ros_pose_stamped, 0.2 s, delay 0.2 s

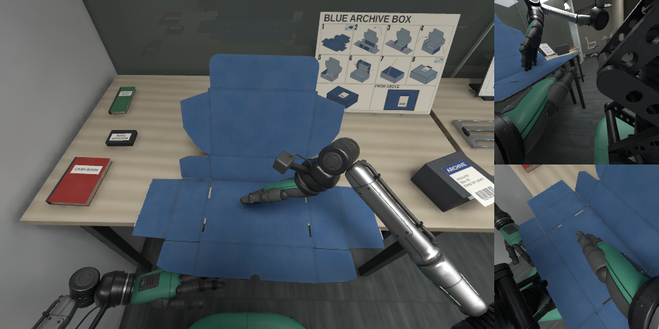R 330 -46 812, -63 22 -74, 72 51 -46, 29, tips 55 104 74, 27 143 97, 3 153 102, -13 145 97, -40 123 85. L 198 121 687, -26 -56 -79, -39 81 -44, 29, tips 55 -104 74, 27 -143 97, 4 -153 100, -17 -142 101, -40 -123 85. Base. Head 0 45. Camera 130 0 1293, 62 0 -79, 0 -100 0
right_pose: {position: {x: 0.3297, y: -0.0459, z: 0.8118}, orientation: {x: -0.489, y: -0.796, z: 0.077, w: 0.349}}
right_gripper: {position: 0.0294}
right_thumb: {thumb_x: 0.0550, thumb_y: 0.1040, thumb_z: 0.0744}
right_index: {index_x: 0.0267, index_y: 0.1433, index_z: 0.0972}
right_middle: {middle_x: 0.0030, middle_y: 0.1534, middle_z: 0.1017}
right_ring: {ring_x: -0.0131, ring_y: 0.1452, ring_z: 0.0975}
right_little: {little_x: -0.0399, little_y: 0.1228, little_z: 0.0851}
left_pose: {position: {x: 0.1983, y: 0.1212, z: 0.6865}, orientation: {x: 0.159, y: -0.933, z: 0.267, w: 0.184}}
left_gripper: {position: 0.0292}
left_thumb: {thumb_x: 0.0550, thumb_y: -0.1038, thumb_z: 0.0741}
left_index: {index_x: 0.0267, index_y: -0.1432, index_z: 0.0966}
left_middle: {middle_x: 0.0043, middle_y: -0.1528, middle_z: 0.0996}
left_ring: {ring_x: -0.0170, ring_y: -0.1421, ring_z: 0.1012}
left_little: {little_x: -0.0398, little_y: -0.1226, little_z: 0.0848}
base: {forward: 0.0000, left: 0.0000, turn_left: 0.000}
head: {pan: 0.000, tilt: 0.784}

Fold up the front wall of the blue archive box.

right_pose: {position: {x: 0.3282, y: -0.0476, z: 0.8029}, orientation: {x: -0.489, y: -0.782, z: 0.104, w: 0.372}}
right_gripper: {position: 0.0293}
right_thumb: {thumb_x: 0.0560, thumb_y: 0.1035, thumb_z: 0.0747}
right_index: {index_x: 0.0266, index_y: 0.1434, index_z: 0.0971}
right_middle: {middle_x: 0.0014, middle_y: 0.1530, middle_z: 0.1023}
right_ring: {ring_x: -0.0304, ring_y: 0.1417, ring_z: 0.0988}
right_little: {little_x: -0.0398, little_y: 0.1235, little_z: 0.0848}
left_pose: {position: {x: 0.1998, y: 0.1207, z: 0.6881}, orientation: {x: 0.163, y: -0.932, z: 0.268, w: 0.183}}
left_gripper: {position: 0.0307}
left_thumb: {thumb_x: 0.0559, thumb_y: -0.1042, thumb_z: 0.0742}
left_index: {index_x: 0.0266, index_y: -0.1435, index_z: 0.0974}
left_middle: {middle_x: 0.0042, middle_y: -0.1553, middle_z: 0.0978}
left_ring: {ring_x: -0.0179, ring_y: -0.1455, ring_z: 0.0968}
left_little: {little_x: -0.0397, little_y: -0.1234, little_z: 0.0843}
head: {pan: 0.003, tilt: 0.783}
